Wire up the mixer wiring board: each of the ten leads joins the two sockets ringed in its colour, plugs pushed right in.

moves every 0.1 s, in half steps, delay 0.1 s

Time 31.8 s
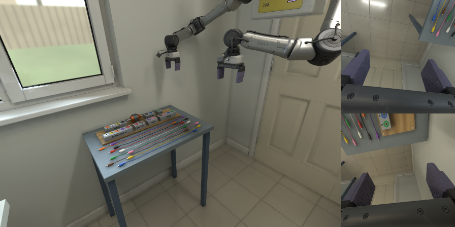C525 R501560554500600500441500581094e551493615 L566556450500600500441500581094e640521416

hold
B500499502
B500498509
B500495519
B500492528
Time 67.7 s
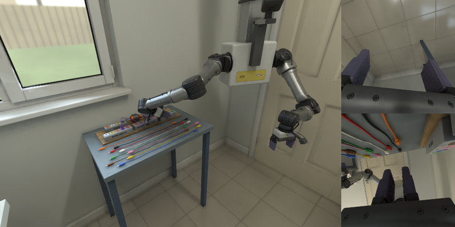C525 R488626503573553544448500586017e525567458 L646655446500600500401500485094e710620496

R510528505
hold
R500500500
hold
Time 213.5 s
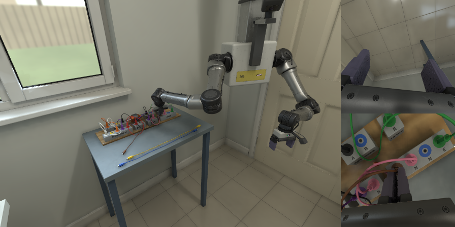C525 R476626519496584554598492520004e548583453 L646655446500600500401500485094e710620496

R506522499
R510526499
R510524499
R510522499
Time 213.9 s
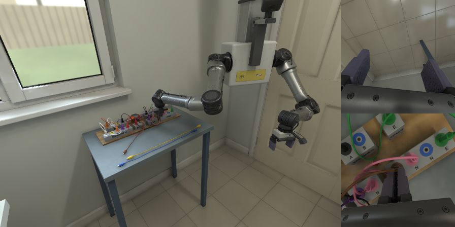C525 R476628519495583555598493520004e549585453 L645655446500600500401500485094e710620496

hold
R512522499
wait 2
R506512501498500498500
R502504500500500500513
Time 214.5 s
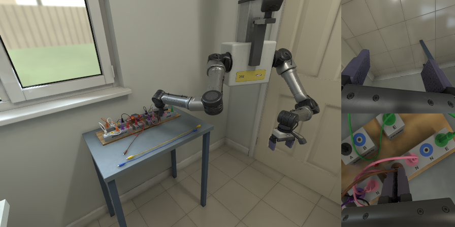C525 R476628519495583556598493520004e550585453 L645655446500600500401500485094e710620496

R500502500
hold
hold
hold
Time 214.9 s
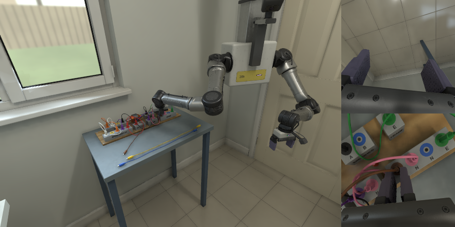C525 R476628519494583555598493521017e549586453 L646655446500600500401500485094e710620496

hold
R500496498
R499480486
R497462470
R491448445498504500500
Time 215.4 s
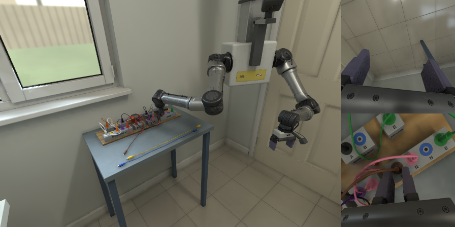C525 R475624516495583555598493520017e550583452 L646655446500600500401500485094e710620496

R484446426492510499500
R477452416480524498500
R473464413466538499500
R469476417458546502500
